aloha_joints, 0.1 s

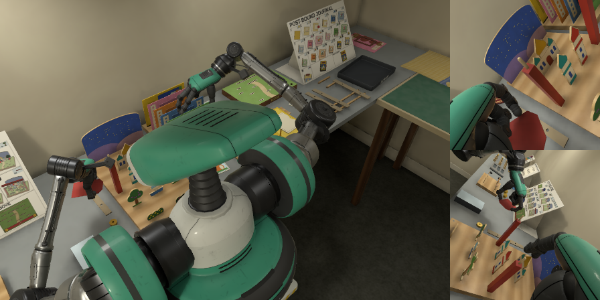R joints 64 71 -35 93 124 -83 -55, 481 -286 260, 6 25 -97, 22 94 26, 96, tips 15 -12 123, 24 105 125, 7 106 125, -10 40 66, -22 39 59. L joints 45 34 -30 121 46 -92 21, 488 102 152, -1 -2 -100, -88 48 0, 34, tips 15 -13 111, 15 -80 112, 6 -45 63, -10 -43 56, -22 -42 51. Torso joints 229. Base. Camera -331 274 992, 56 -47 -68, -65 -76 0
[0.794, 0.596, -0.522, 2.111, 0.801, -1.601, 0.358, 0.35, 0.015, -0.013, 0.111, 0.015, -0.080, 0.112, 0.006, -0.045, 0.063, -0.010, -0.043, 0.056, -0.022, -0.042, 0.051, 1.119, 1.231, -0.619, 1.628, 2.162, -1.454, -0.953, 1.00, 0.015, -0.012, 0.123, 0.024, 0.105, 0.125, 0.007, 0.106, 0.125, -0.010, 0.040, 0.066, -0.022, 0.039, 0.059, 0.229, 0.000, 0.000, 0.000]

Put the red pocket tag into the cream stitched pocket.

[0.918, 0.502, -0.566, 2.168, 0.766, -1.791, 0.544, 0.20, 0.016, -0.022, 0.109, 0.016, -0.072, 0.110, 0.006, -0.045, 0.063, -0.010, -0.043, 0.056, -0.021, -0.041, 0.051, 1.119, 1.231, -0.619, 1.628, 2.162, -1.453, -0.954, 1.00, 0.015, -0.012, 0.123, 0.023, 0.106, 0.125, 0.007, 0.106, 0.125, -0.010, 0.040, 0.066, -0.021, 0.039, 0.059, 0.229, 0.000, 0.000, 0.000]
